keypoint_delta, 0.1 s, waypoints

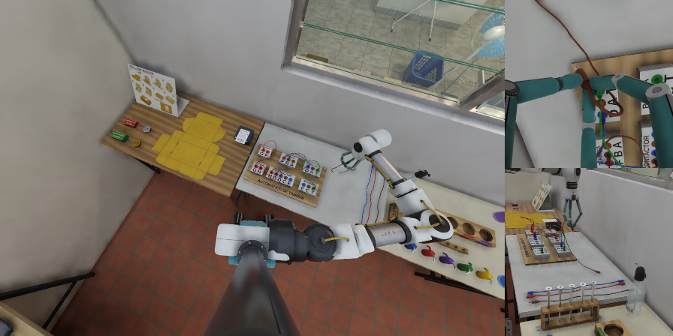R 548 964 397, 1 100 2, -88 1 -47, 6, tips 0 -15 200, 6 3 200, -6 3 200. Base. Camera 1207, -1 93 36, 100 1 0

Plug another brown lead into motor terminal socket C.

R482500524481502493496499493t500506498i497494498m502497499 B500500500
